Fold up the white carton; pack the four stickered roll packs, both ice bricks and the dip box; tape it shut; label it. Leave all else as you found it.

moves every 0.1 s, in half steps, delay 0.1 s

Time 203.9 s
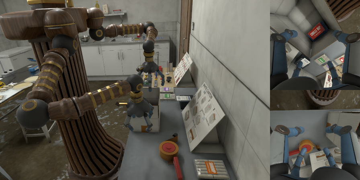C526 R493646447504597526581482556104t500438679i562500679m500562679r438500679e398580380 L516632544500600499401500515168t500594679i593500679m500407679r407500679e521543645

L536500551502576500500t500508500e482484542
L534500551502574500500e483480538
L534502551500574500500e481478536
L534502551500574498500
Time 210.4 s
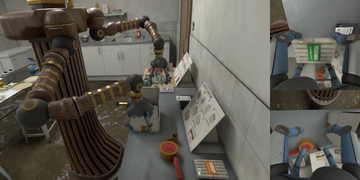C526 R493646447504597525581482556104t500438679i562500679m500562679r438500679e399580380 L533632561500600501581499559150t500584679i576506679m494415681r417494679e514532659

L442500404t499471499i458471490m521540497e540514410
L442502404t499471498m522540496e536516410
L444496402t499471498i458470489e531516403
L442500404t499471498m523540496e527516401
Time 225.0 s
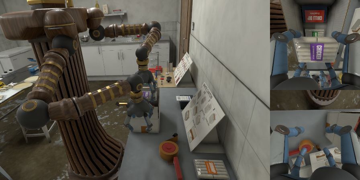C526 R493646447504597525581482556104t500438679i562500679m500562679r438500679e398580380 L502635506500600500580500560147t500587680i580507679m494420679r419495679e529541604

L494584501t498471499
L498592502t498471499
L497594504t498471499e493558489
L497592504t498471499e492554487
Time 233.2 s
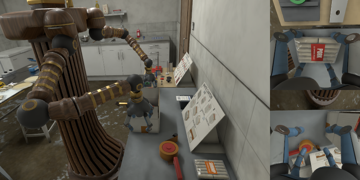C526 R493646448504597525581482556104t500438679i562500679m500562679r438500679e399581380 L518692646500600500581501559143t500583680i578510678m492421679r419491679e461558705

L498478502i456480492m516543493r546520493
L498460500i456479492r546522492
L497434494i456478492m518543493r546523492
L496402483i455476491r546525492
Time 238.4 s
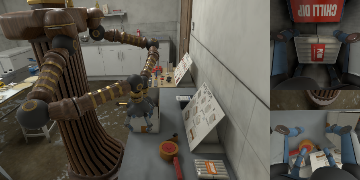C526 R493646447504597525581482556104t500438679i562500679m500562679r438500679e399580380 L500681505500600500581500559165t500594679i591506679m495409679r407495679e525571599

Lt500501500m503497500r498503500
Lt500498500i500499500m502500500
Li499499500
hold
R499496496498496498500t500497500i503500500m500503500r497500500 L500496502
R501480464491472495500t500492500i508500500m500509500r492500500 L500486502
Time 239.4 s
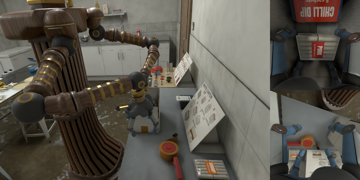C526 R497643435503599517555484582131t500424679i575500679m500575679r425500679e401571377 L500674505500600500581500559173t500596679i597500679m500404679r403499679e526568600

R591512453480432497500t500484500i518500500m500518500r482500500 L502388502e513434508
R589512453482432498500t500487500i513500500m500513500r487500500 L498378502e511434509
R587512453486432496500 L496378503t500498500i497500500m500502500r502501500e509436511
R585512451492432497500 L500386518500502502500t500496500i495500500m500507500r507501500e506438529
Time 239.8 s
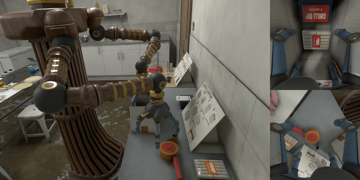C526 R517646423499600504504496600174t500403679i597500679m500597680r403500679e423562378 L501651505500600500581500559173t500596679i597500679m500404679r403499679e528553602

R587512449496432497500 L505402539498502502500t500496500i495500500m500504500r509500500e503446555
R589512451497432496500 L512440574494500501500t500497500i495500500m500504500r504500500e496466594
R588516457499438496500 L519480603492500503500t500498500i495500500m500504500r504500500e485494627
R582528472498462498500 L521500618492500503500t500498500e475504646
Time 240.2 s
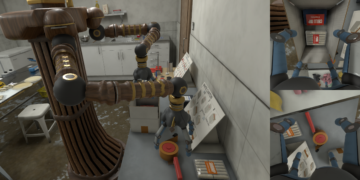C526 R537649411499600501452499588179t500400679i599500679m500599679r401500679e438558382 L502631514500600497581502559164t500592679i591500679m500409679r410500679e529541616

R576540488e575524542 L521502618492500503500t500497500e463504644
R573548495e572524548 L519502615492500503500t500500501i498500500e449504643
R575548496 L517502613490500503500t500494501i490500501m500509501r510500501e437502641
R573552495 L517504613492500503500t500498500i499500500m500501500r500500499e428504636
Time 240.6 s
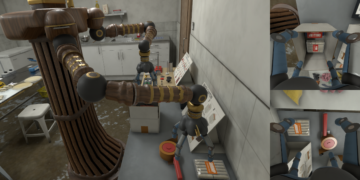C526 R555657406499600501437498578179t500400679i599500679m500599679r401500679e454562391 L507631539499599489581508558158t500590679i587500679m500412679r412500679e520542649

R573548497 L519500613492500503500t500495500i495500500m500506500r506500500
R569544497 L518502605492500503500t500501499i505500499m500496499r495500499e414500614
R565540498e574538584 L517506599492498501500i504500500e417498596
R545530498e554536568 L514522591494500501500e421510580
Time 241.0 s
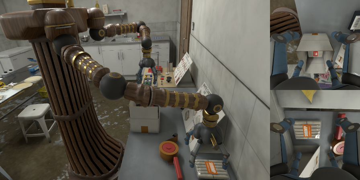C526 R571668405498600502437498578179t500400679i599500679m500599679r401500679e471569405 L511631563497598481581514557149t500586679i583500679m500417679r417500679e501542678

R516518502e524522535 L511544584494500501500r498500500e423526567
L510558574494500501500e432534554
L510568564496500501500e447540537
L504554543498498500500e467532520
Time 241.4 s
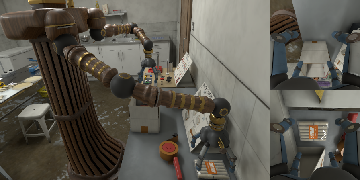C526 R577672405499600501438499578179t500400679i599500679m500599679r401500679e477573413 L515640582496597476581518556155t500587678i587500679m500413679r413500679e483547695

L502524518e491510505
hold
hold
L498498498500500500500
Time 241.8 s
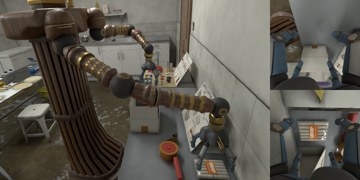C526 R578672405500600500438500578179t500400679i599500679m500599679r401500679e477573413 L515648588496597474581519556155t500587678i587500679m500413679r412500679e478550698

hold
hold
R494496499
hold
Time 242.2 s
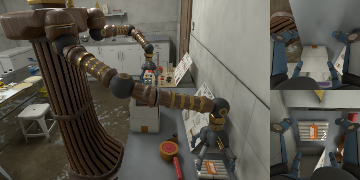C526 R577672405500600500438500578179t500400679i599500679m500599679r401500679e477573413 L516648588496597474581519556155t500587678i587500679m500413679r412500679e478550698

hold
R498504500
R504534501t500496500i505500500m500505500r495500500
R508564499
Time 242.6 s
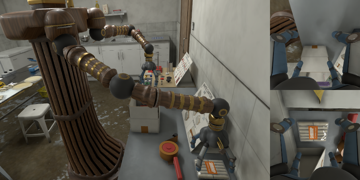C526 R577673404500600500438500578180t500400679i599500679m500599679r401500679e476573413 L515648588496597474581519556155t500587678i587500679m500413679r412500679e478550698

R506572501
R504562501
R500554500498502498500
R498542500t500505500i498500500m500499500r502500500
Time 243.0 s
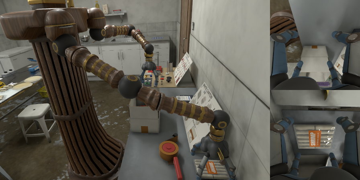C526 R580688404499600501438499578188t500396679i604500679m500604679r396500679e483580426 L516648588496597474581519556155t500587678i587500679m500413679r412500679e478550697

R494524501t500510500i492500500m500493500r508500500
Rt500511500i489500500m500489500r511500500
Rt500510500i488500500m500490499r511500499
Ri488500500m500489500r511500500 L498498498
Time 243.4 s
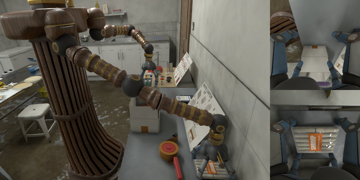C526 R580693404500600500438500579172t500405679i597500679m500597679r404500679e487583433 L515648588496597474581519556155t500587678i587500679m500413679r412500679e478550697

R494502501500500500500t500505500i487500500m500488500r512500500
Rt500505500i487500500m500487500r513500500
Rt500507500i500500501m500499500r501500500
Rt500507502i481501502m501482502r518500502
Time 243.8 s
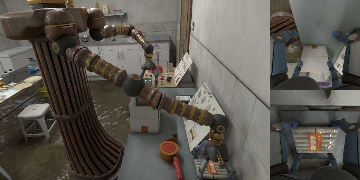C526 R580693404500600500438500579159t500410679i589499678m500589678r412500678e487583434 L515648588496597474581519556155t500587678i587500679m500413679r412500679e478550697

Rt500521502i461501499m501463499r537499499
Rt500532499i445501492m501446493r554499493
Rt500532498i448503492m503449493r551497493
Ri452507493m508453493r547493493
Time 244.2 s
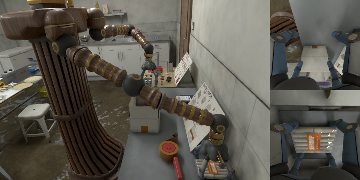C526 R580692404500600500439500579145t500415680i581493679m494580679r419507679e488583434 L515648588496597474581519556155t500587678i587500679m500413679r412500679e478550698

R494498503t500530498i454512493m512457494r546487493
R494488503i454513493r546485493
R494468501i454514493m513457494r545484493
R492446499i454515493m514457494r545482493
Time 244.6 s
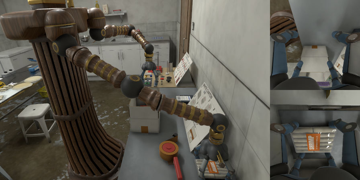C526 R580691404500600500439500579145t500415680i581493679m494580679r419507679e486583431 L516648588495597474581519556155t500587678i587500679m500413679r412500679e478550698

R486428500i454516493m515457494r545481493e475466442
R479418503i454517492m516457493r545479492e472458440
R471416502i454518492m517457493r545478492e465462441
R453432506i454519492m518457493r545477492e452474437
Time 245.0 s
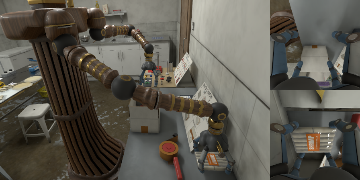C526 R577676404500600499438501579145t500415680i580493679m493580679r419506679e478576415 L515647588496597474581519556155t500587678i587500679m500413679r412500679e478550698

R437446506i454520492r545476492e440482436
R425446506i453521491m519458493r544475492e434482437
R412438509i453522491m520458493r544473492e422476435
R402430509e419478439
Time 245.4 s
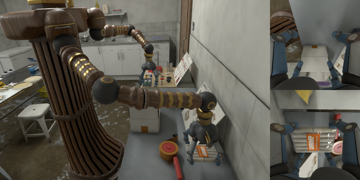C526 R562663406501600499438501579145t500414680i580494679m493580679r419506679e462570399 L516647588495597474581519556155t500587678i587500679m500413679r412500679e478550698

R398428509i453524491m522458493r544471492e416474445
R409434520504510503500t499530499m523458493r544470491e429488460
R438446544504540503500t499529499i453525491m524458493e458506482
R463458566504562503500
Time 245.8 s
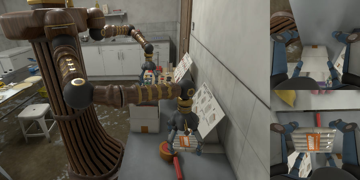C526 R542649409502600499445501583146t500414680i580494679m493580679r419505679e442565385 L515647588496597474581519556155t500587678i587500679m500413679r412500679e478550698

R472462573501570504500t499529498i453527490m525458492
R472460573501572504500t499530498m526458492r543470491
R470460575502570502500t499529498i453528490m527458492e507508505
R468460572502570500500t499529498e511510508 L496498501
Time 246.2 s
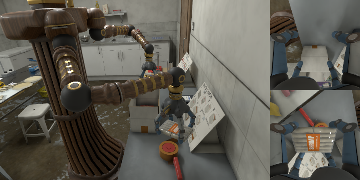C526 R535640425501600499496501600146t500414680i581494679m493580679r419505679e438568384 L516648588495597474581519556155t500587678i587500679m500413679r412500679e478550697

R468464574502572500500t499529499i453529490m528457492e513514510
R470470577504572503500t499529499i453530490m529457492e517518512
R470476579504570503500t499529499m530457491e522524517
R469484581502570502500t498529499e524530519
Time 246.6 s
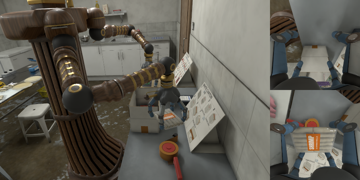C526 R528633441501600500549500587146t500415680i581494679m494580679r419506679e439571386 L515647588496597474581519556155t500587678i587500679m500413679r412500679e478550698

R467490580502570502500t498529499m531456491r542470492e525532523
R465496580502570500500t498529499e525538527
R467498580500570500500t498529499e526542530
R467500580502570502500t498529499e530544534
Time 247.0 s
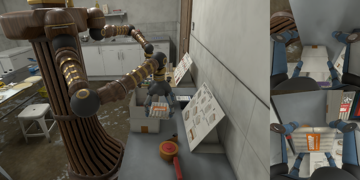C526 R521632459501600500588500548146t500415680i581494679m494580679r419506679e443578390 L515648588496597474581519556155t500587678i587500679m500413679r412500679e478550697

R467500580502568502500t498529499r543470492e530546536
R466502578500568500500t498529499e531546540
R464502578500570500500t498529498m531456490r543470491e531546542
R466500578502570500500t498529498e532546549
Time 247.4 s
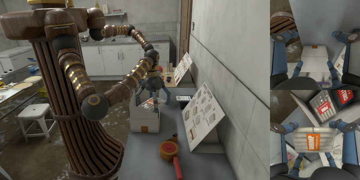C526 R514633477501600499600499495146t500415680i581494679m494580679r419506679e449588398 L515648588496597474581519556155t500587678i587500679m500413679r412500679e478550697

R465500580502570500500t498529498e531550555
R463500582500572500500t498529498e532552563
R463500580500572502500t498529499e534544561
R466502576502568502500t498529499e536522549
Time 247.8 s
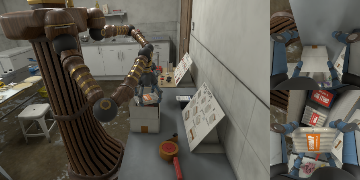C526 R506633495500600500582499442146t500415680i581494679m494580679r419506679e455600410 L515648588496597474581519556155t500587678i587500679m500413679r412500679e478550697

R472502563502556500500t498529499r544470491e532506534
R484500530500530500500t498529499e518500516
R493498505t498529499
Rt498529499
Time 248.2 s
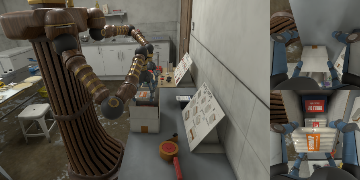C526 R501634506500600499558499418146t500415680i581494679m494580679r419506679e462603418 L515648588496597474581519556155t500587678i587500679m500413679r412500679e478550697

Rt498529499
Rt498529499
Rt498529499
R500498498t498529499
Rt498529499
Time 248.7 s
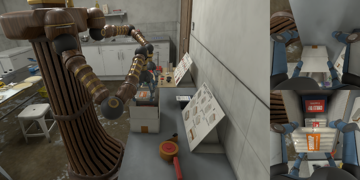C526 R501634505500600500558500419146t500415680i581494679m494580679r419506679e462603418 L515648588496597474581519556155t500587678i587500679m500413679r412500679e478550697

Rt498529499
Rt498529499
Rt498529499r545470491
R498500498t498529499
R501524496t498529499e498484482
R503552496500498500500t498529499e498464466
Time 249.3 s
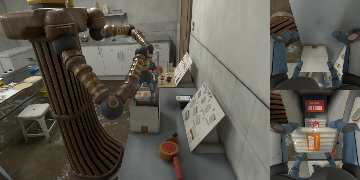C526 R502634505500600500558500419146t500415680i581494679m494580679r419506679e461603418 L515648588496597474581519556155t500587678i587500679m500413679r412500679e478550697

R503574496t498529499e501450460
R501588496t497529499e498458466
R499594496t497529499e486494482
R496592497t497529499i454530490e476524497
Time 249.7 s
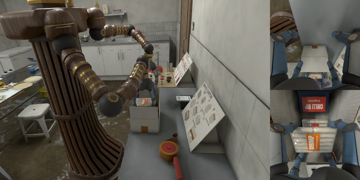C526 R503650505500600499559499419146t500415680i581494679m494580679r419506679e462594411 L515648588496597474581519556155t500587678i587500679m500413679r412500679e478550697

R496584499t497529498r545470490e477530503
R496572497t497529498e479526503
R496554497t497529498e485520504
R496540499t498525500i455522493m522458493r544479493e490514503
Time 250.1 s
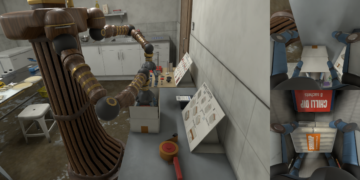C526 R503669505499600499559500419146t500415680i581494679m494580679r419506679e457599411 L515648588496597474581519556155t500587678i587500679m500413679r412500679e478550698

R498522500t499510501i481510500m510483500r518491500
R498506500t500499500i501500500m500501500r499500500
Rt500499500
R498504498502500500500t500499500i502501500m501502500r499499500
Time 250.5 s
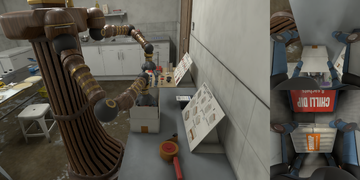C526 R503675505500600499559499419148t500413680i581493679m493581679r418507679e456601412 L515648588496597474581519556155t500587678i587500679m500413679r412500679e478550697

Rt500498500i502502500m501502500r498498500
Rt500496499i505502500m502504500r496498500
Rt500492499i511505500m505511500r489495500
Rt500490499i514505500m505513500r486494500
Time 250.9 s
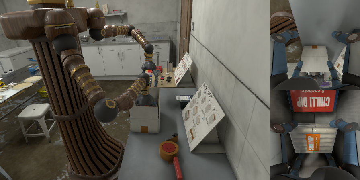C526 R503675505500600500559500419154t500410679i585494679m493584679r415506679e456602412 L515648588495597474581519556155t500587678i587500679m500413679r412500679e478550697

Rt500495500i509504500m504509500r492496500
Rt500499500
R498498500i500501500m502501500r501499500
Rt500501500
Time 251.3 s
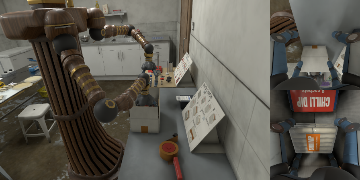C526 R503675505500600500559500419174t500402679i597499679m499596679r403501679e455602412 L515648588496597474581519556155t500587678i587500679m500413679r412500679e478550697

hold
hold
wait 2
R498490498
R498476498
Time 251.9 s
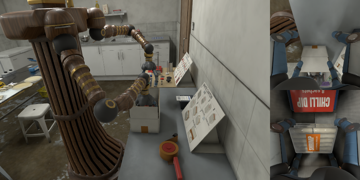C526 R503675505500600500559500419173t500403679i597499679m500596679r404500679e456602412 L515648588496597474581519556155t500587678i587500679m500413679r412500679e478550697

R498456500
R496436499e519476494
R498408498e527464493
R498382498e533456494
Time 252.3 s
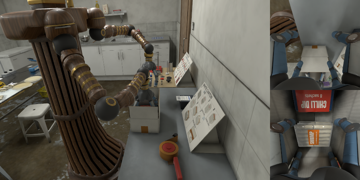C526 R503663505500600500559500419173t500403679i597499679m500596679r404500679e457598411 L515648588496597474581519556155t500587678i587500679m500413679r412500679e478550697

R498370500e539450497
R497370496500496500500t500502501i499500500r501500500e537446497
R492402471502476498500t500507501i493500500m500494500r506500500
R486444440505450495500t500512500i488500500m500490500r511500500
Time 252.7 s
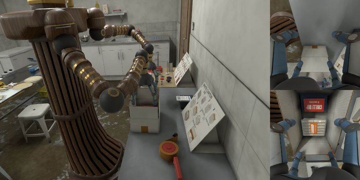C526 R503636504501600501562500422172t500404679i596500679m500596679r404500679e464588409 L516648588495597474581519556155t500587678i587500679m500413679r412500679e478550697

R482476421507438491500i488500500m500490500r511500500
R479492417507434491500t500506500i488500500m500490500r511500500e403470423
R481500417507434491500t500504500i488500500m500489500r511500500e398470432
R484502421507436491500t500505500i488500500m500489500r511500500e397474442
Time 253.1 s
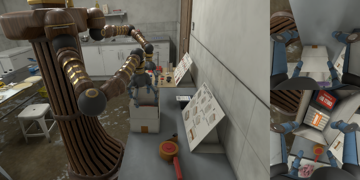C526 R499631487506600508592497460148t500416679i581500679m500583679r418500679e448580394 L515647588496597474581519556155t500587678i587500679m500413679r412500679e478550698

R484502425507438491500t500506500i488500500m500489500r511500500
R484500425505438491500t500508500i488500500m500489500r512500500
R484502425505438491500t500509500i495500500m500489500r511500500e409474470
R485514427505442491500t500509500i495500500m500495500r505500500e417464473
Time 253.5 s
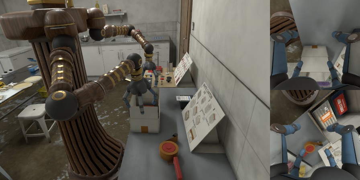C526 R496631470508598516599491508125t500424679i566500679m500569679r432500679e425575382 L515647588496597474581519556155t500587678i587500679m500413679r412500679e478550698

R487528430505444493500t500510500i497500500m500495500r504500500e426472478
R488548436505446493500t500502499i494500499m500494499r506500499e437498492
R489570442505452493500t500512498i479500496m500478496r522500496e447518501
R491564461503466494500t500504500i500501500m500499500r500499500e467520504
